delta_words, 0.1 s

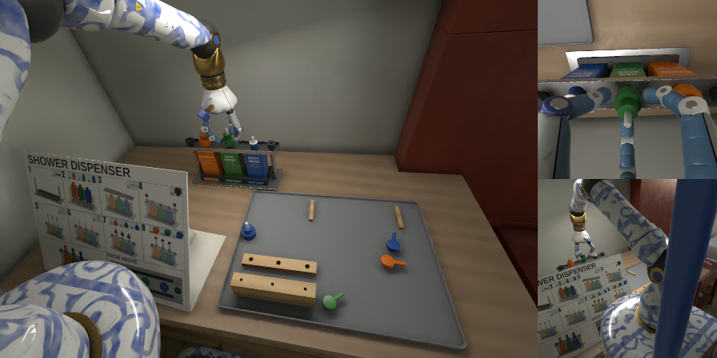R -154 377 604, 1 100 0, -72 1 69, 44, tips 0 -30 146, 26 15 147, -26 15 147. Base. Camera 538, -6 68 73, 100 9 0

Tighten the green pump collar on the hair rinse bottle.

R right 0 ccw 29 open 1t500500500i500500500m500499500 B500500500
